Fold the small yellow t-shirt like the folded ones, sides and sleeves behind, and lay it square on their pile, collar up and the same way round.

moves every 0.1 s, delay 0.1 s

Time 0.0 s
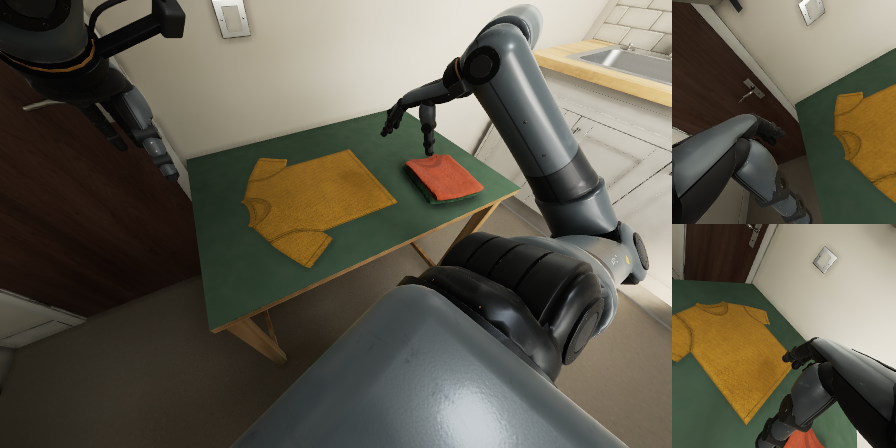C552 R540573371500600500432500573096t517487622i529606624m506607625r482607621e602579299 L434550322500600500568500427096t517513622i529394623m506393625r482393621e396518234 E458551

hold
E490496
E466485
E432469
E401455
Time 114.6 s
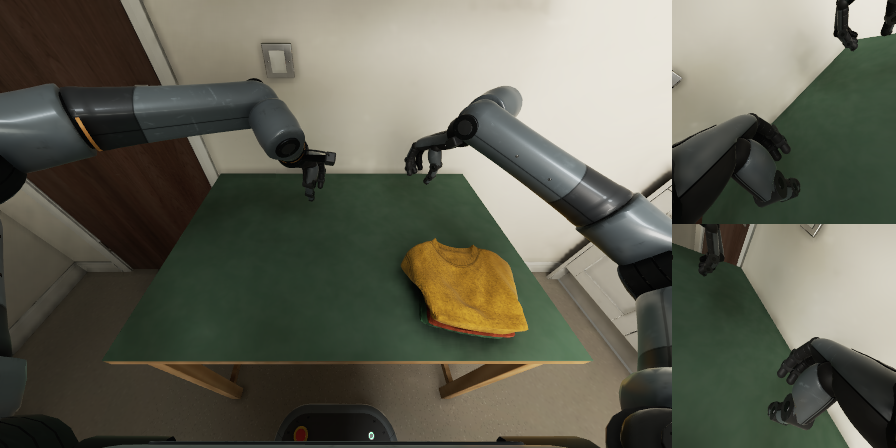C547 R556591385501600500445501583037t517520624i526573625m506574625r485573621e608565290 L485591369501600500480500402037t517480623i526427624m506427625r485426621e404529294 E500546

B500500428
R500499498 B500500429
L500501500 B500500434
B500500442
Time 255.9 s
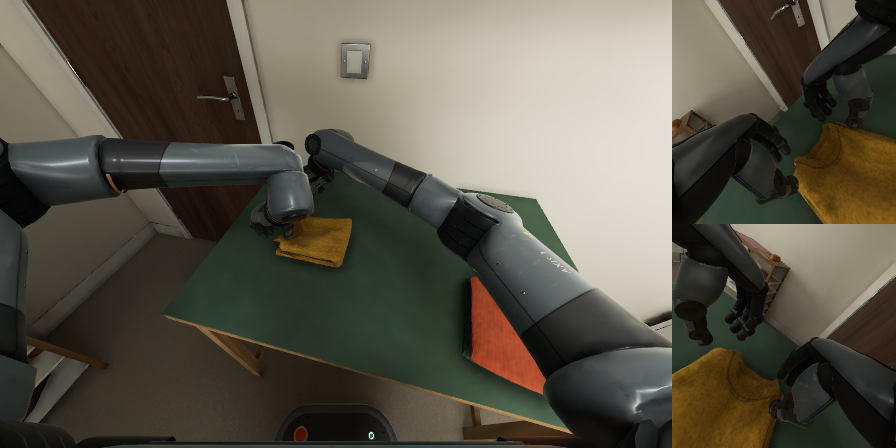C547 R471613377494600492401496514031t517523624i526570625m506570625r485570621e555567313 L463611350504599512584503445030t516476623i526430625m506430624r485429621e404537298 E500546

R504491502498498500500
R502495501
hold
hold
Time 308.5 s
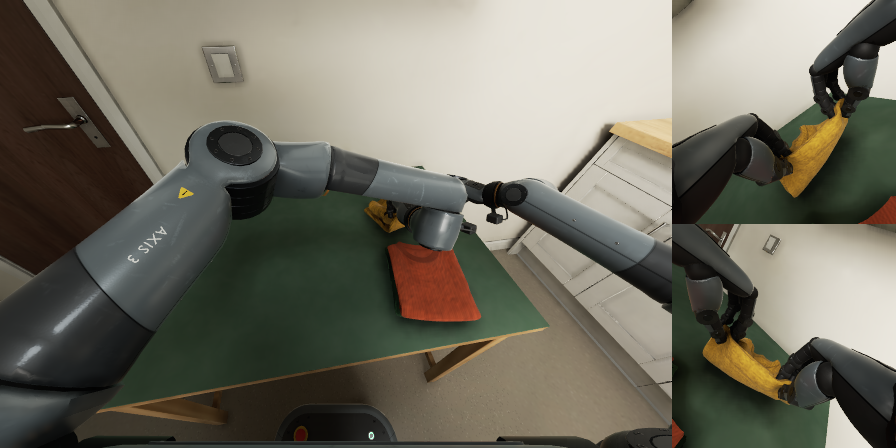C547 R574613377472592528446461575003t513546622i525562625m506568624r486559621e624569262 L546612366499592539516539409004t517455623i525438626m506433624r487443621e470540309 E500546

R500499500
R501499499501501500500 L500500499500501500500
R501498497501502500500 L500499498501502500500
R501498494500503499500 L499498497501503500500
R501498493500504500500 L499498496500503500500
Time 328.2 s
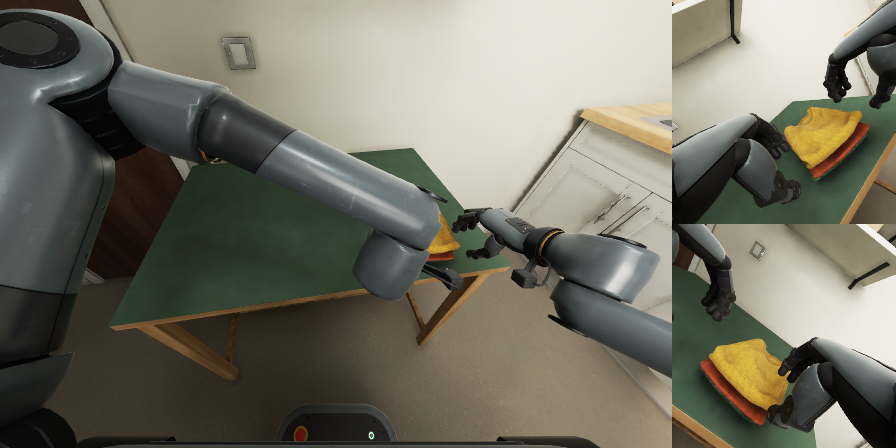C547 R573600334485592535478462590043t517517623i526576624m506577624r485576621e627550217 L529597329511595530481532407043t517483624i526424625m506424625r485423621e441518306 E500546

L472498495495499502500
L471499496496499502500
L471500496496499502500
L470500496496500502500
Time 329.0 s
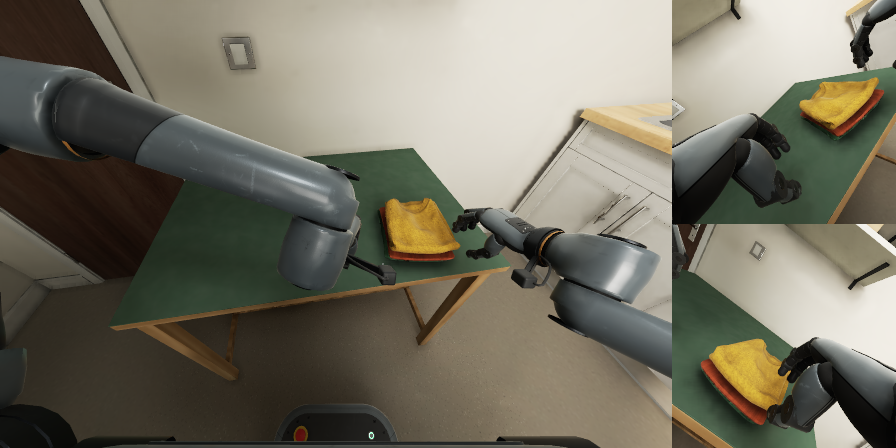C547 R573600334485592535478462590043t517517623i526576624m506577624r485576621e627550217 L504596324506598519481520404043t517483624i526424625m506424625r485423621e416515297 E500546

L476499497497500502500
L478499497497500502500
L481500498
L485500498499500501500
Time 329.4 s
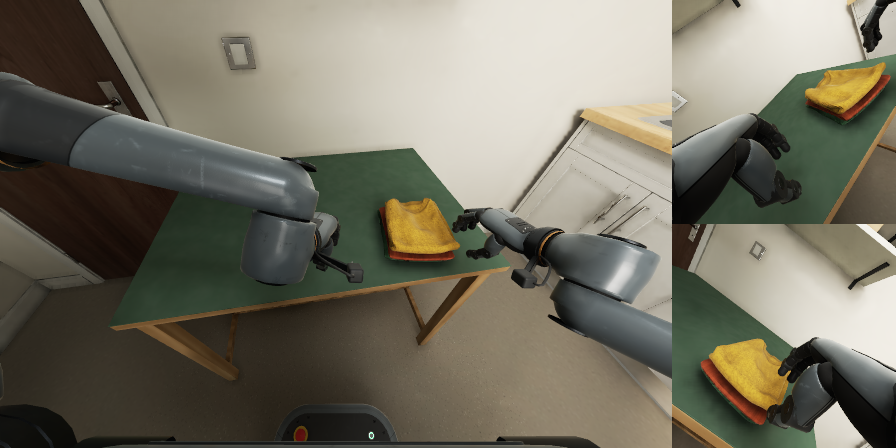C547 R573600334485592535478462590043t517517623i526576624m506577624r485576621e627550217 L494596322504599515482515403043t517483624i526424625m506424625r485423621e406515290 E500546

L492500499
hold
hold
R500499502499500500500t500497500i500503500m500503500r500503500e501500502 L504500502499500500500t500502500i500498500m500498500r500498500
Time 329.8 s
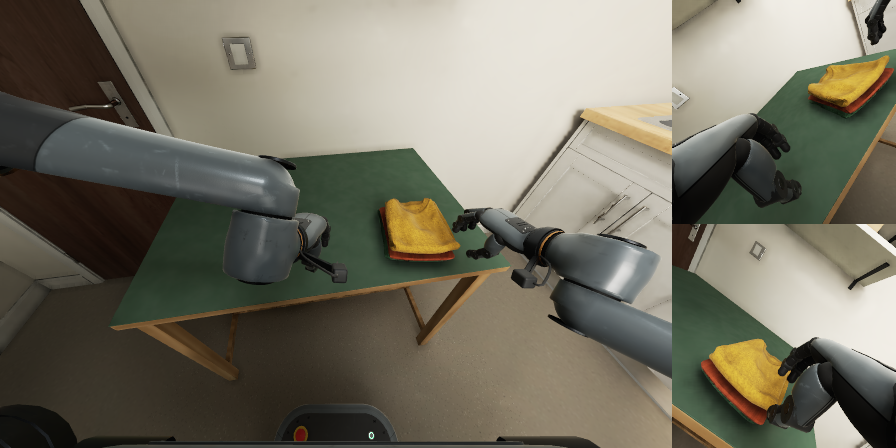C547 R573600334485592535478462590043t517517623i526576624m506577624r485576621e627550217 L490596322503599514481514403043t517483624i526424625m506424625r485423621e402516286 E500546

R500498504498500500500t500492500i501508500m500508500r499509500e502500504 L507500504t500508500i501492500m500492500r499493500
R500498505t500487500i501514500m500513500r499513500e500499508 L509500506t500513500i501487500m500487500r499487500
R500499506498500499500t500483500i501516500m500516500r499516500e502497508 L511500507t500517500i502484500m500484500r499484500
R500499506497500499500t500483500i502517500m500518500r498517500e503498508 L512499508499500500500t500514501i501485500m500483500r499485500
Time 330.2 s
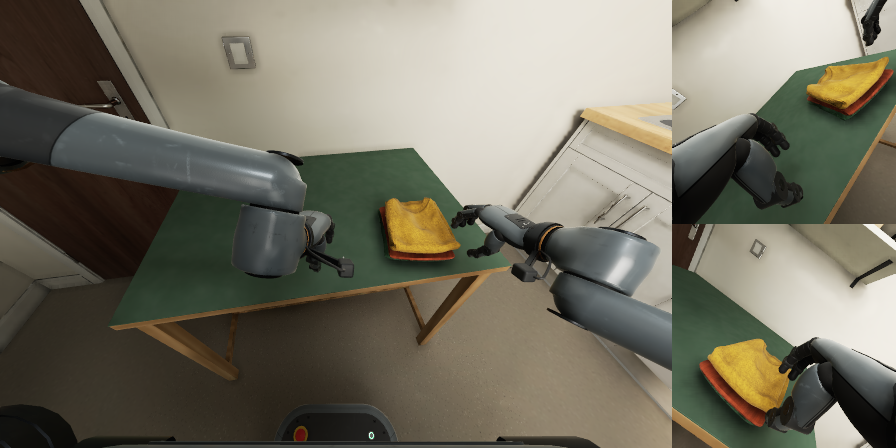C547 R573599335485593534478464591058t517510624i527584624m506584624r484584621e627550219 L492596323503599513481513403057t517490624i527416625m506416625r484416621e404516288 E500546

R500498506t501484499i501515499m500516500r499515500e501499509 L512500508t500517498i502484499m500482500r498483500
R500498506498501500500t501489498m500512500e501498509 L513500509t500512498
R500498507497501500500i501505499r499506499e501496511 L514500509500499499500i501494499
R500498508497500499500 L514500510499499499500r500497500
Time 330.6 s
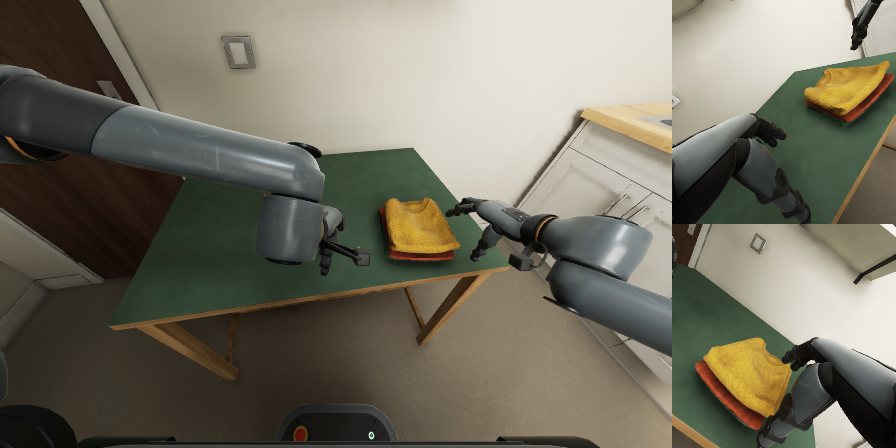C547 R573599338486594530478467592096t517490623i529604624m506605625r482603622e628549223 L498596327503599512481512402096t517510623i529396624m506395625r482396621e409516293 E500546

R500498508497500499500 L515501510
R499498508497501500500r500501500 L516500511i500499500
R500499508497501500500 L516500511499500499500
R500499508497500499500 L516500512
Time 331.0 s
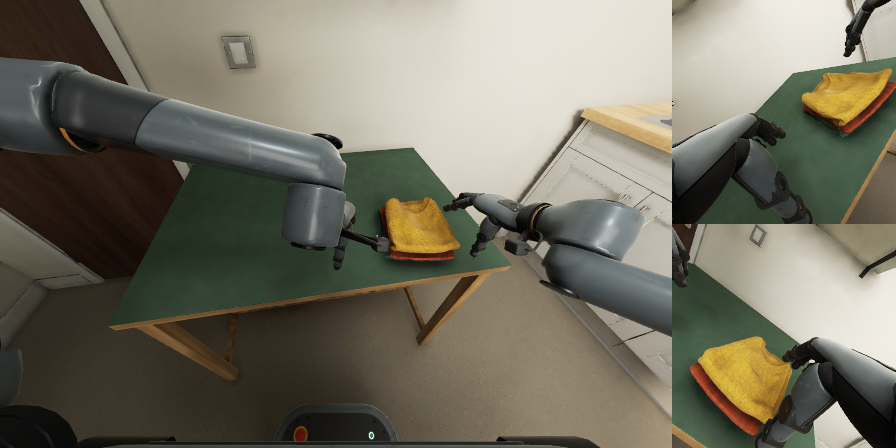C547 R573598341487596526479472594096t517487622i529606623m506607625r482607621e628545228 L504596331503599511482511402096t517512622i529394623m506393625r482393621e415516297 E500546

R499498509497500499500 L516500513
R499499509496500499500 L517499513499500500500
R500500509496501499500 L518499513
R500499509497501499500 L518500513499500499500e517501507
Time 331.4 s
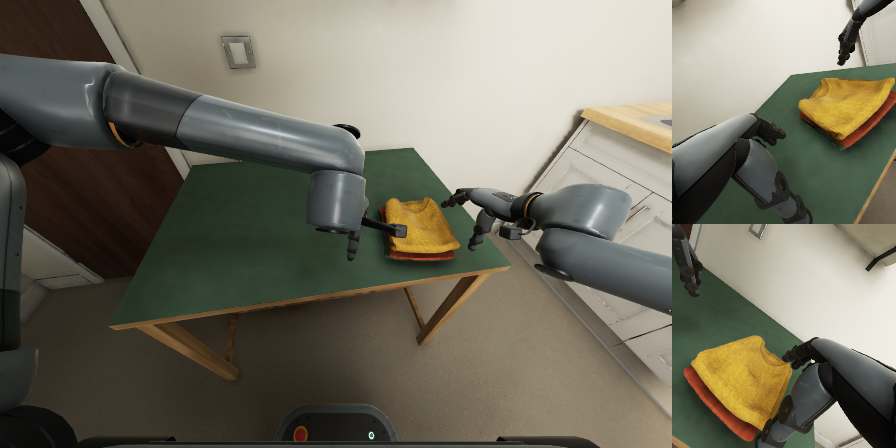C547 R572598345488597520479477595096t517487622i529606623m506607625r482607621e627540234 L511596337504600509482509402096t517512622i529395624m506393625r482393621e422518301 E500546

R499499508497500500500 L517501514
R499499509497500500500 L517500514499500499500
R500500509497500499500 L517500514
R500500509497501499500 L517501514499499499500
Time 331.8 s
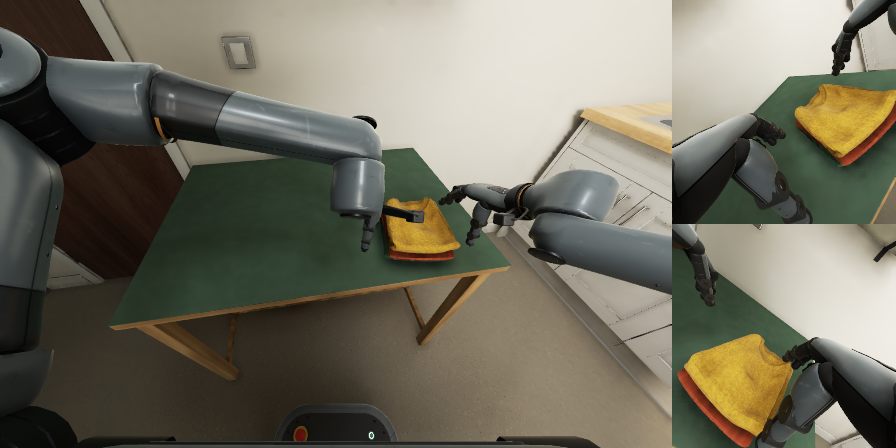C547 R572598348489598516479482596096t517487622i529606623m506607625r482607621e626535240 L519596343504600507483508402096t517512622i529395624m506393625r482393621e429519304 E500546

R499501508497501500500 L516502514499499499500
R499501508497500500500 L516503514499500499500
R499502508497500500500 L516503514499500499500
R500503508498501500500 L515504514499500499500
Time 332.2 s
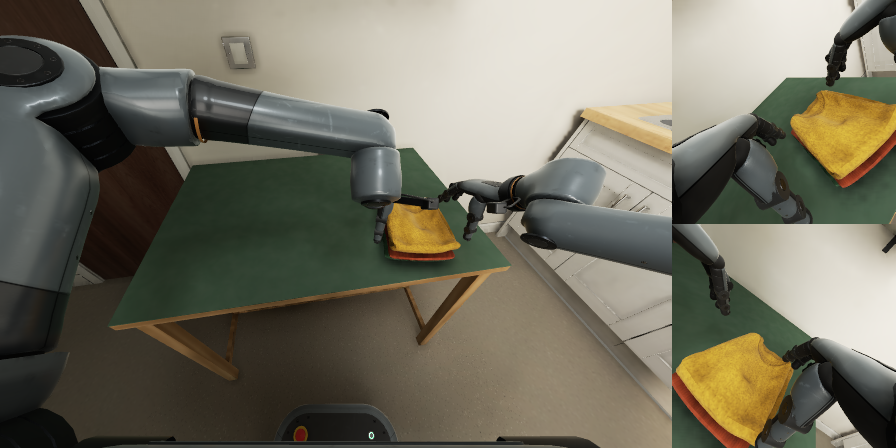C547 R572599352490599510480488597096t517487622i529606623m506607625r482607621e623529248 L527597350505600505483506402096t517512622i529395624m506393625r482393621e437523308 E500546

R500504507498501500500 L514504513499500499500
R500503507498500500500 L513504512499500499500
R499503507497500500500e492488512 L513504512499500499500
R499504506e491488512 L513505512
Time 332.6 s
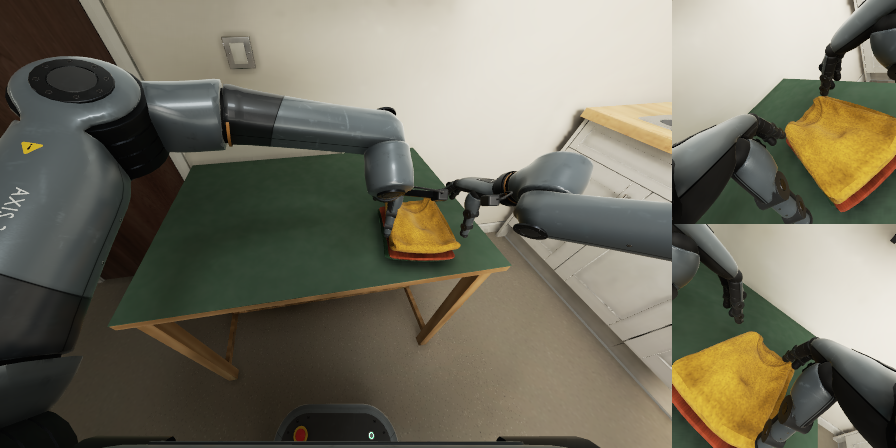C547 R572600355490599507480491598096t517487622i529606623m506607625r482607621e621527251 L533598355506600503484504401096t517512622i529395624m506393625r482393621e442526309 E500546

R499504506498500499500e492491511 L512505512500500499500
R500504506498500499500 L511504511499500499500
R500504505498500500500 L510504510499500499500
R499503505 L509504509
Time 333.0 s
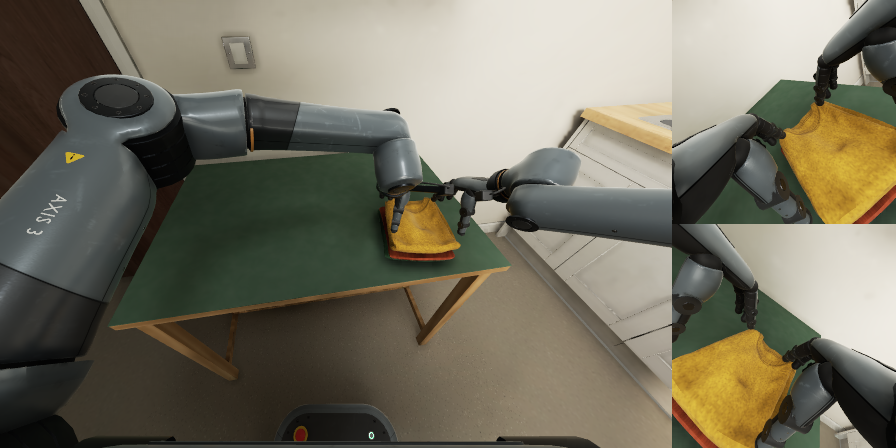C547 R572602358491600504480495598096t517487622i529606623m506607625r482607621e617523256 L538600360507600502483503401096t517512622i529395624m506393625r482393621e447530311 E500546

R499503504498501500500 L508504509500499499500
R500503504 L508503508
R500502503499500500500 L506502507500500499500
R499501502 L504501504
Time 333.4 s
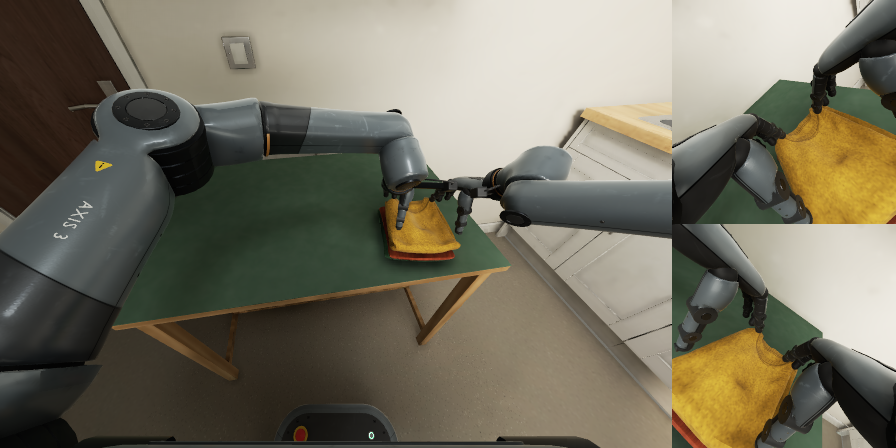C547 R572604360491600501481497598096t517487622i529606623m506607625r482607621e615521259 L542602364508600501484502401096t517512622i529395624m506393625r482393621e451533311 E500546

hold
L500500500500500500500
hold
hold
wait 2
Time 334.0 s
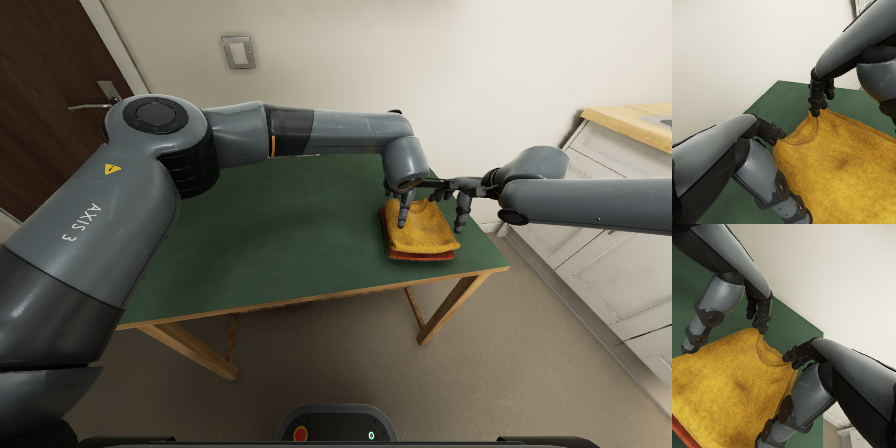C547 R572604360491600501481497598096t517487622i529606623m506607625r482607621e614520260 L543603365509600501484502401096t517512622i529395624m506393625r482393621e452534311 E500546

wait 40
R500500499
R500502498 L499502499
R500503498 L499504499
R500504498 L500505500
R500505497 L500505500
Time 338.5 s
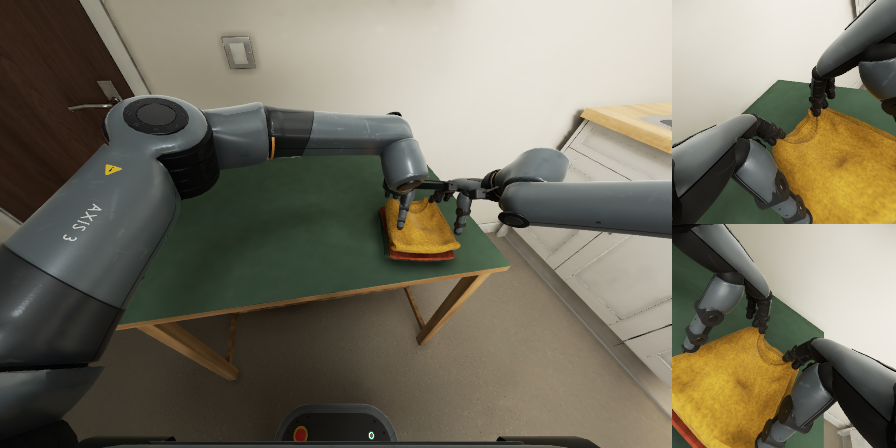C547 R572605360491600501481497598096t517487622i529606623m506607625r482607621e614520260 L543604365509600501484502401096t517512622i529395624m506393625r482393621e452534311 E500546

R501506497 L500505500
R501506498 L500505499
R500505498500501499500 L500506500
R500505498 L500506500
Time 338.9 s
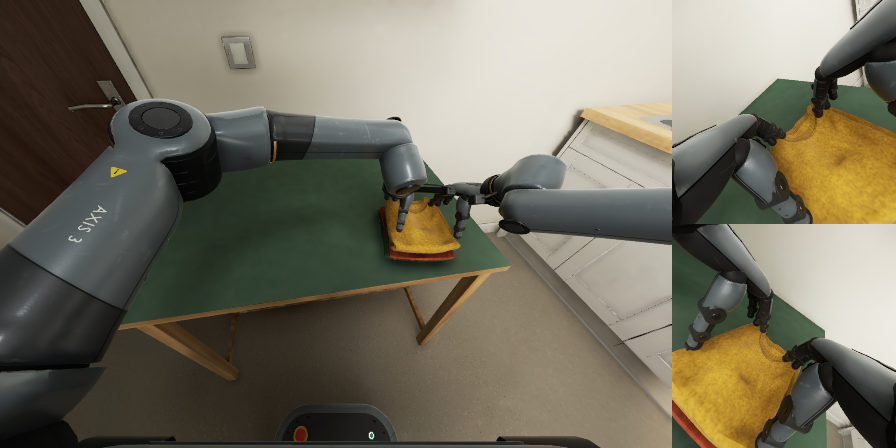C547 R572608359491600501481497598096t517487622i529606623m506607625r482607621e615521260 L543606365509600501484502401096t517512622i529395624m506393625r482393621e453535312 E500546

R500505499 L500505500
R500506499 L500505499
R500506500 L499506500
R500506500 L499506500
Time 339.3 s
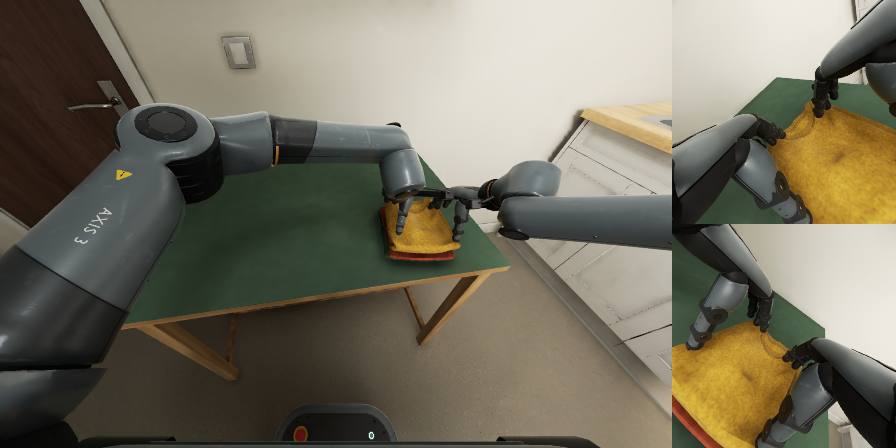C547 R572610358491600501482498598096t517487622i529606623m506607625r482607621e615522261 L543609365509600501484502401096t517512622i529395624m506393625r482393621e453537312 E500546

R500505500 L500505500
R500505500e496497504 L500505500
R499505500 L500505500
R499505500 L500506500
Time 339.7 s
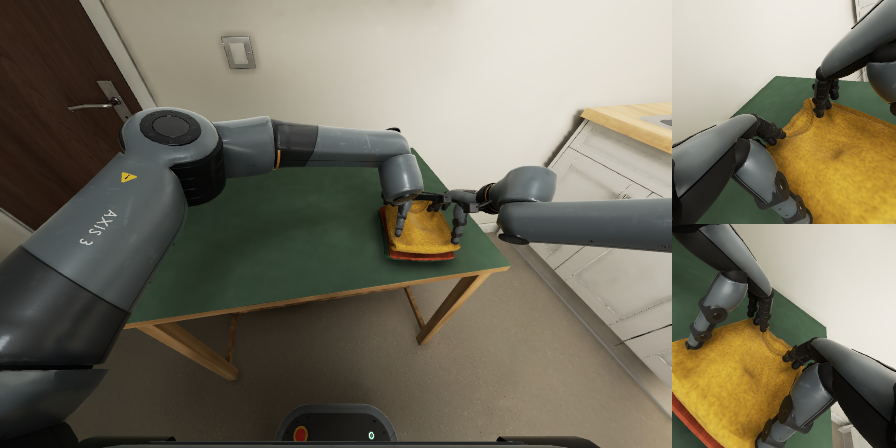C547 R572612358491600501482498598096t517487622i529606623m506607625r482607621e614521262 L543611365509600501484502401096t517512622i529395624m506393625r482393621e453537312 E500546

R500506500 L500506499
R500506500 L500506499
R500505500 L500505499
R500505500 L500505500
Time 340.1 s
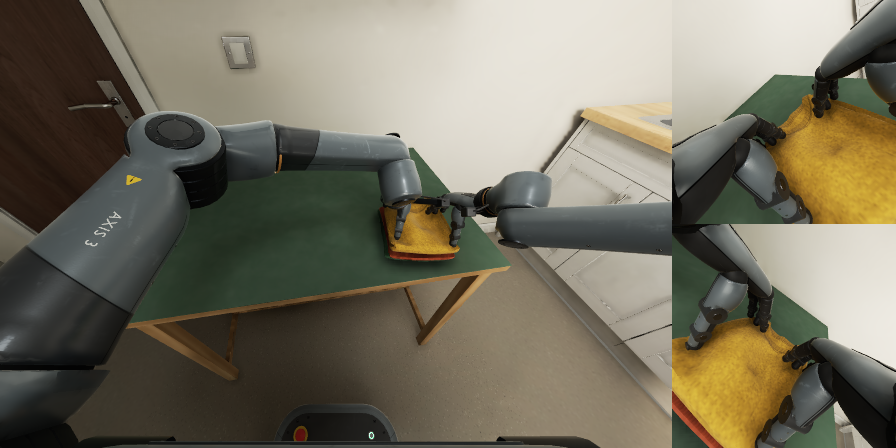C547 R572615358491600501482498598096t517487622i529606623m506607625r482607621e613522263 L543613365509600501484502401096t517512622i529395624m506393625r482393621e454539312 E500546

R500506500 L500506500
R500505500 L500506500
R500505500e498499503 L500505500m500500499
R500498500t499500500e500499499 L500499500t500501500
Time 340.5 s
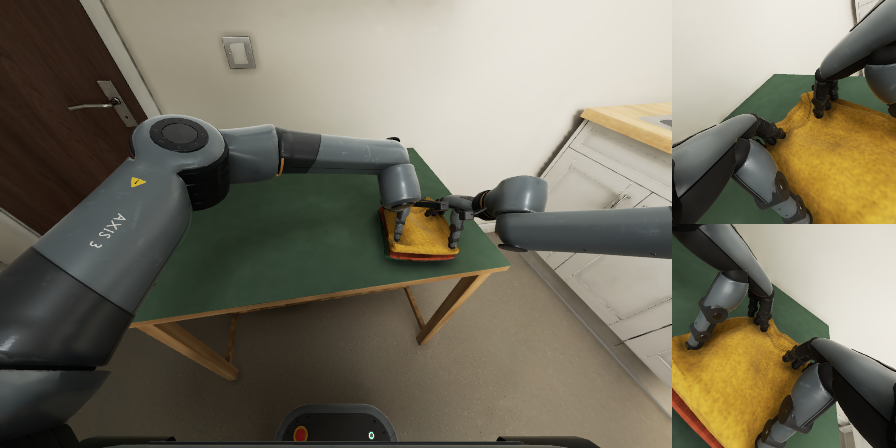C547 R572617358491600501482498598096t517487622i529606623m506608625r482607621e613522265 L543615365509600501484503401096t517512622i529395624m506393624r482393621e454540312 E500546

hold
hold
Rt500501500
Lm500500501
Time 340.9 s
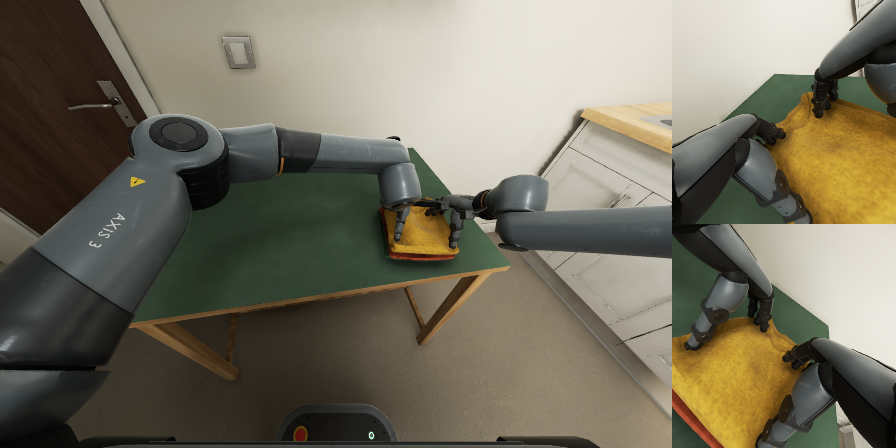C547 R572616358491600501482498598096t516487622i529606623m506608625r482607621e613522264 L543615365509600501484502401096t517513622i529395624m506393624r482393621e454539312 E500546

hold
hold
hold
Rt501500500
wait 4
Rt500501500
hold
Rt500502500
Rt500502500
Rt500502500
Rt500503501
Rt500503501
R500498501t500503501 L499498500
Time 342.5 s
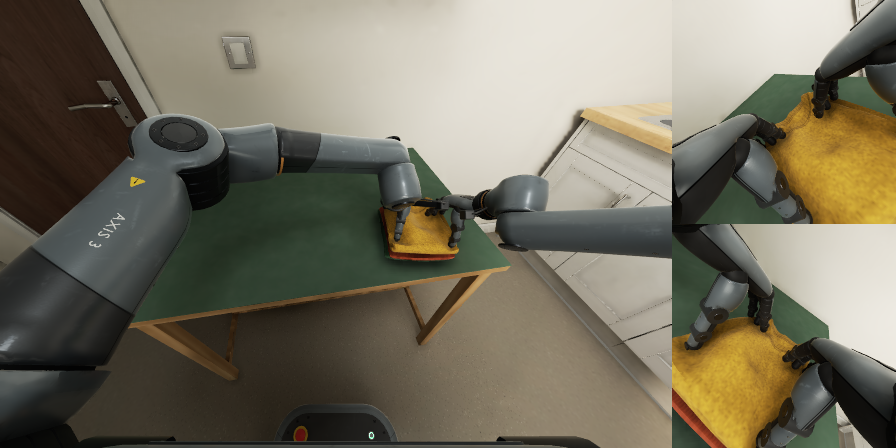C547 R572616358491600501482498598096t518490622i529606623m506608625r482607621e613522264 L543615365509600501484502401096t517513622i529395624m506393625r482393621e454539312 E500546

R500495500 L499495500
R500492500 L500492500
R500490500t499497500 L500490500
R500488500t499495500 L500488500
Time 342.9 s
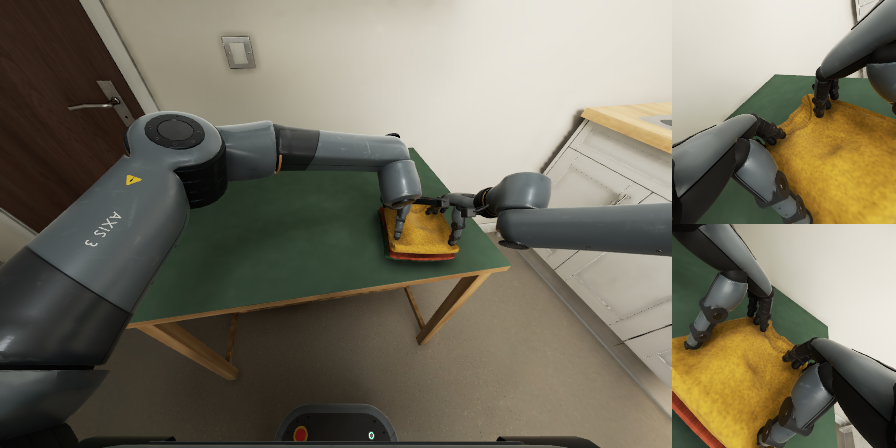C547 R572614358491600501482498598096t518493623i529606623m506607625r482607621e613521263 L543613365509600501484502401096t517513622i529395624m506393625r482393621e454538312 E500546

R500487500t499495499 L500487500
R499486500 L500486500
R499486500 L499486501
R500486500 L499486500
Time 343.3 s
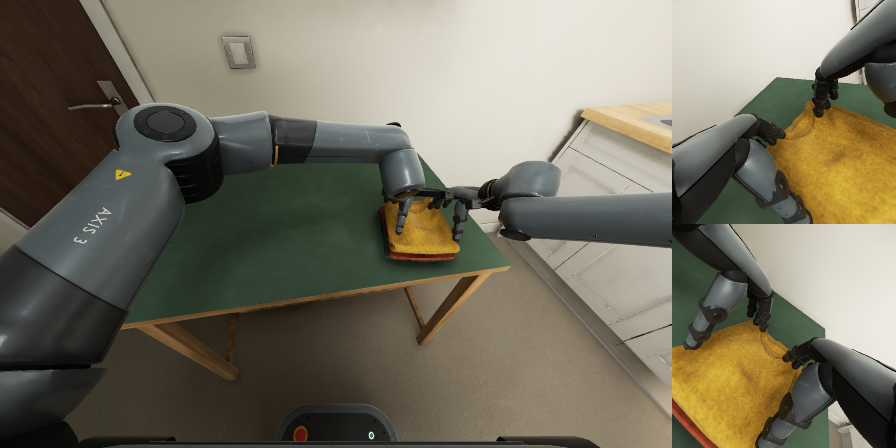C547 R572609358491600501482498598096t517487622i529606623m506607625r482607621e613519261 L543607365509600501484502401096t517513622i529395624m506393625r482393621e453536312 E500546

R500487500500499500500 L500487500
R500488500 L501488500
R500489500 L500489500
R500490500 L499490500
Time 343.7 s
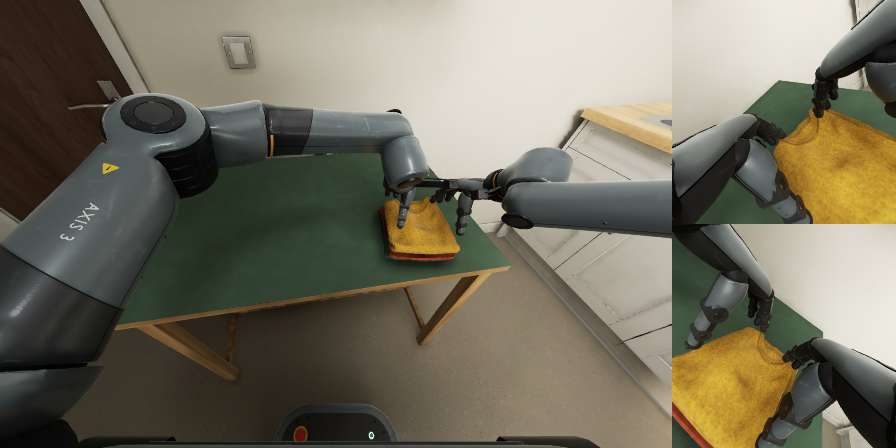C547 R572603358491600501481497598096t517487622i529606623m506607625r482607621e614519259 L543602365509600501484502401096t517513622i529395624m506393625r482393621e452534311 E500546

R499492500 L499492500
R499495500 L500495500
hold
hold
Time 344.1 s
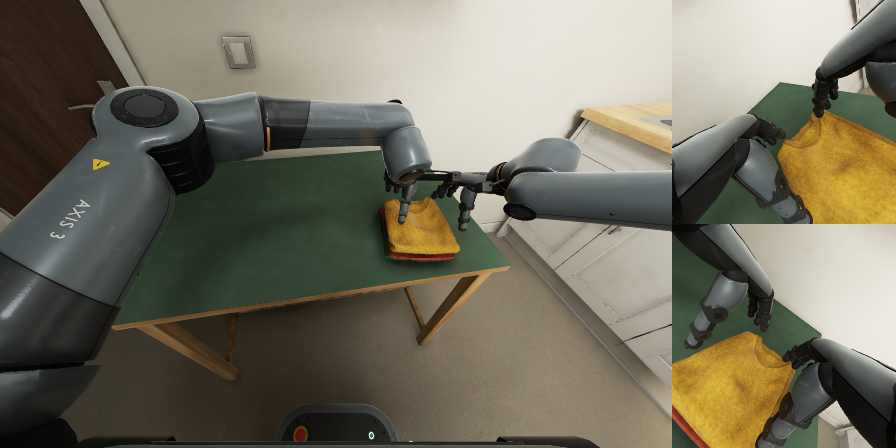C547 R572600358491600501481497598096t517487622i529606623m506607625r482607621e614518257 L543598365509600501484502401096t517513622i529395624m506393625r482393621e451532311 E500546

hold
hold
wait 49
R503497498500501500500 L495497497501500500500
R506495497500502500500 L490495493
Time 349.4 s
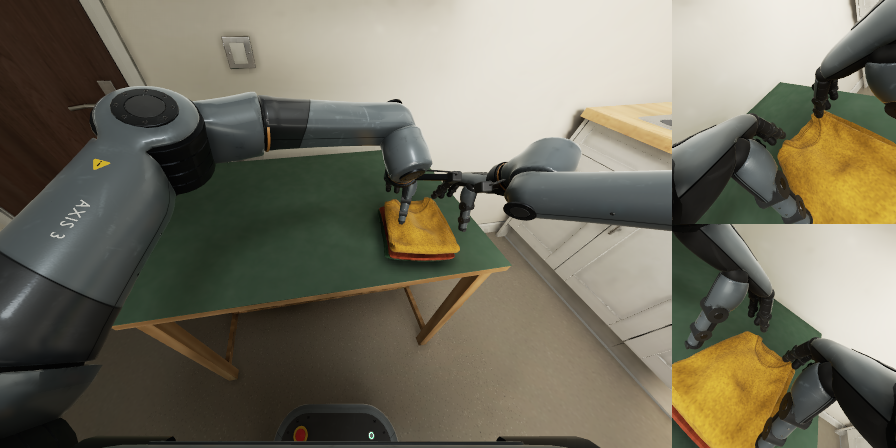C547 R572600358491600501481497598096t517487622i529606623m506607625r482607621e614518257 L542598365509600501484502401096t517513622i529395624m506393625r482393621e451532311 E500546

R508493496500502500500 L487494489501500501500
R509493495500502499500 L486493488502500501500
R510493494500502499500 L485492488
R511493494501503499500 L483492487501500501500
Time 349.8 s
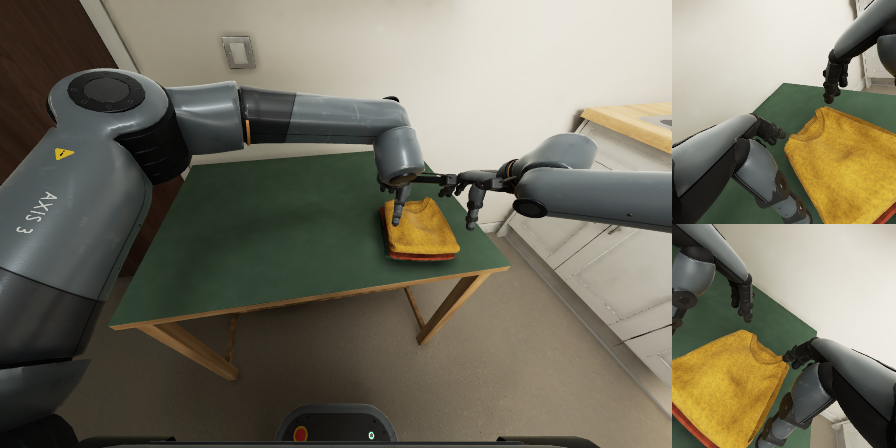C547 R576597356492600501484497599096t517487622i529606623m506607625r482607621e618522252 L536595360508600504484505401096t517513622i529395624m506393625r482393621e444527310 E500546

R512492494501503499500 L481493486501500501500
R513492493500503499500 L480493485502501501500
R514493492500504498500 L479493484502501502500
R514493492500504498500 L478494483502500502500
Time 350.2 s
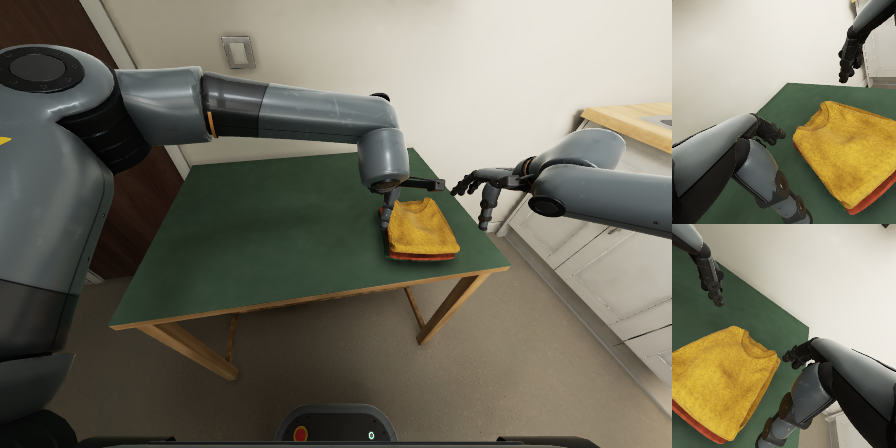C547 R582593354494600503490496599096t517487622i529606623m506607625r482607621e623529246 L527592353507600507483508402096t517513622i529395624m506393625r482393621e435522307 E500546

R515494491500503499500 L478495483
R516495491500503499500 L477496482501500501500
R517496491500504499500 L476498482501501501500
R518496490500504499500 L476499482501500501500
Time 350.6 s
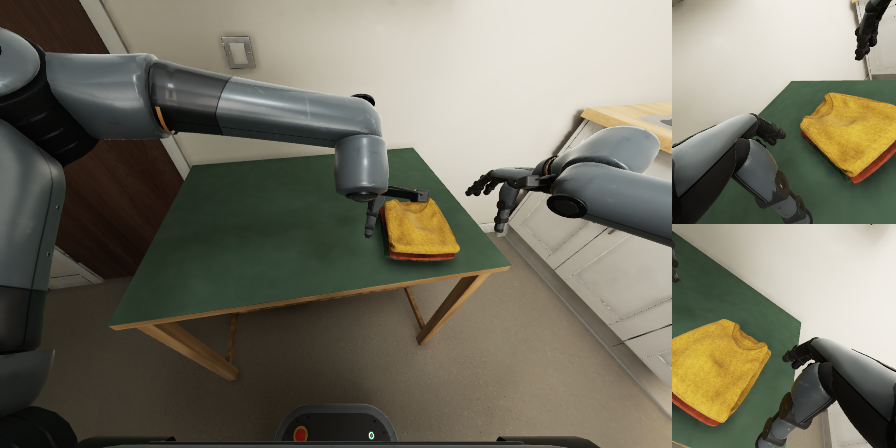C547 R588591351496600504494496600096t517487622i529606623m506607625r482607621e626537241 L519590347505599509483510402096t517513622i529395624m506393625r482393621e428519304 E500546

R517496489500503499500 L476498482501500501500
R518497489499503499500 L476498482
R518497490499503499500 L476499482501500501500
R517497490500503499500 L476499482501500501500
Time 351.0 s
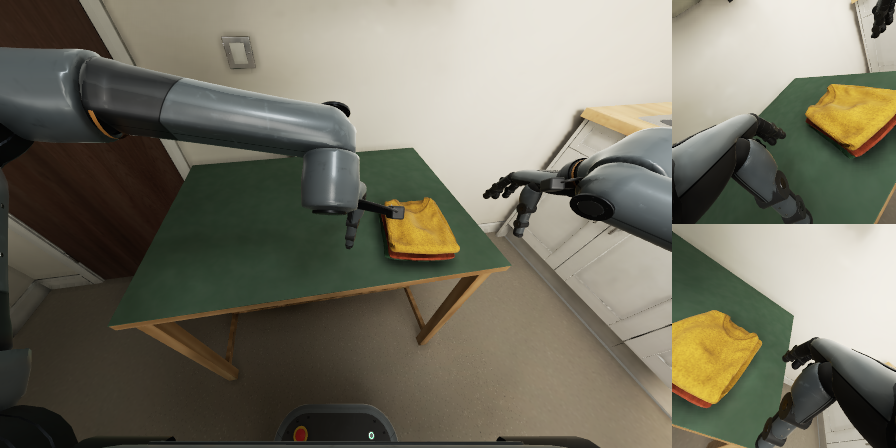C547 R596590346497600503499496600096t517487622i529606623m506607625r482607621e628547235 L508590339505599511483511402096t517513622i529395624m506393625r482393621e418517299 E500546

R517498490500503499500 L477499482
R517498490500503499500 L478499483501501501500e480495484
R516498490500503499500 L479499484e482495483
R515498490499503499500 L480500485
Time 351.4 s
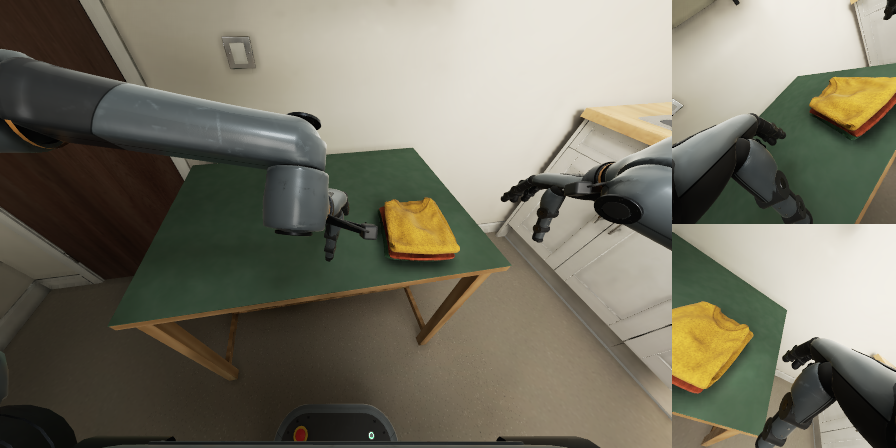C547 R604589342498600504503496600096t517487622i529606623m506607625r482607621e629554230 L498590331504599513482513403096t517513622i529395624m506393625r482393621e409516292 E500546

R514499491499503500500 L481500486500500501500
R514499492500503500500 L482499487501500501500
R513499492500502499500e499503492 L484499488
R512499492500502499500 L486500489
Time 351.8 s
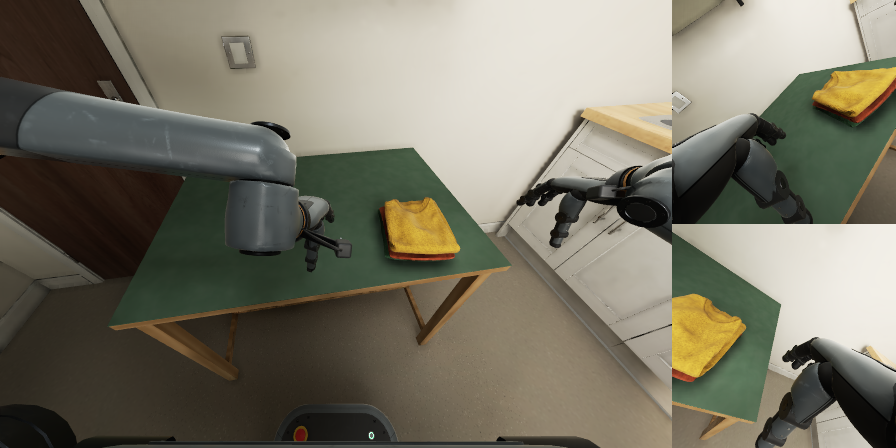C547 R610588338499600504508496600096t517487622i529606623m506607625r482607621e628558226 L490589325503599514482514403096t517513622i529395624m506393625r482393621e401515285 E500546

R510500493 L487500491
R508500495500502500500 L489500492
R505500497 L494501495
hold
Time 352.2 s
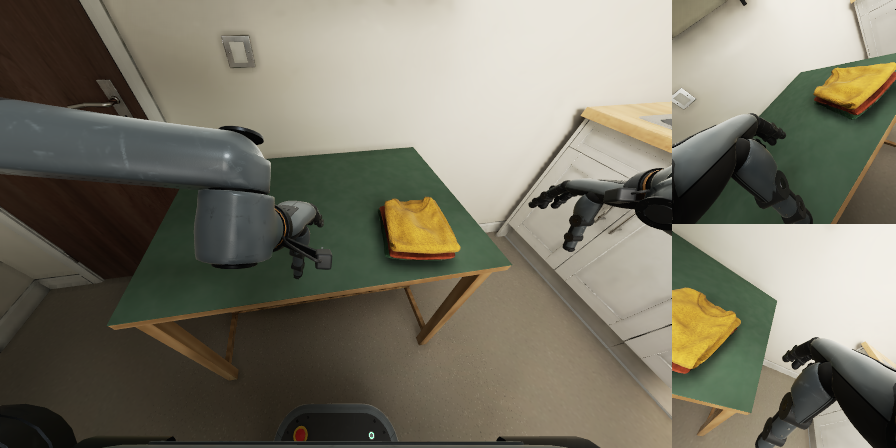C547 R614587336499600504510496599096t517487622i529606623m506607625r482607621e628559223 L485589321503599514482514403096t517513622i529395624m506393625r482393621e395516278 E500546

L500500500501500500500
hold
hold
hold
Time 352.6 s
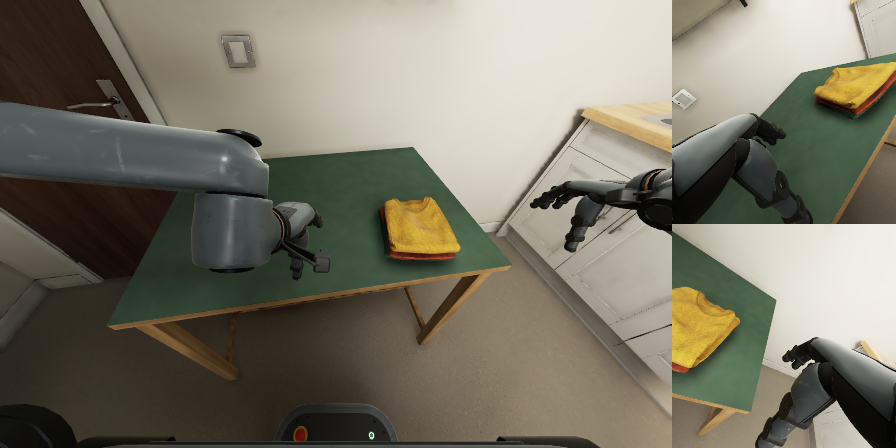C547 R614587335499600504511496599096t517487622i529606623m506607625r482607621e628560222 L485589321503599514482515403096t517513622i529395624m506393625r482393621e394516278 E500546

hold
hold
hold
hold
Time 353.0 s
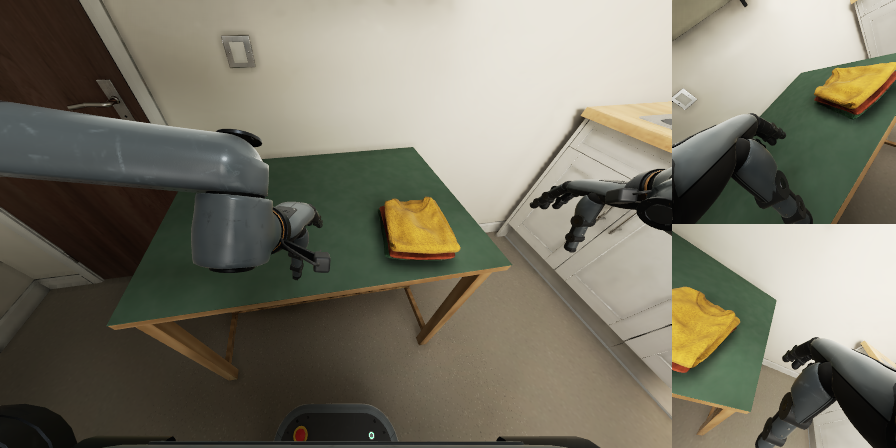C547 R614587335499600504511496599096t517487622i529606623m506607625r482607621e628560222 L485589321503599514482515403096t517513622i529395624m506393625r482393621e395516278 E500546

hold
hold
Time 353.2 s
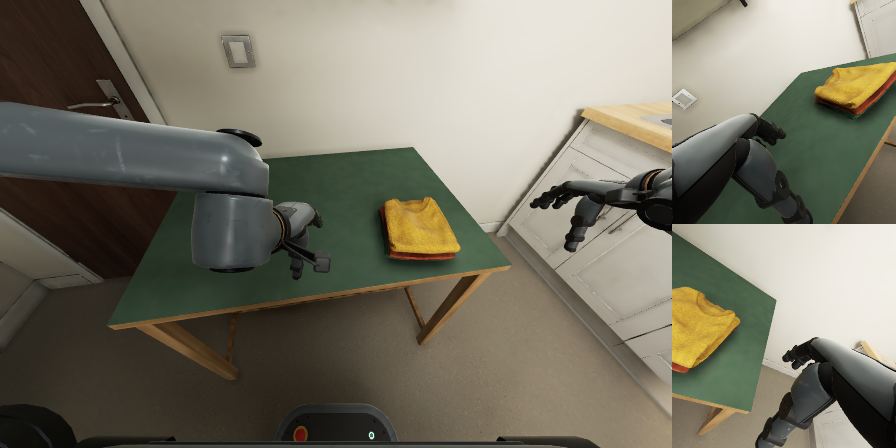C547 R614587335500600504511496599096t517487622i529606623m506607625r482607621e628560222 L485589321503599514482515403096t517513622i529395624m506393625r482393621e395516278 E500546

hold
hold
hold
hold
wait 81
done
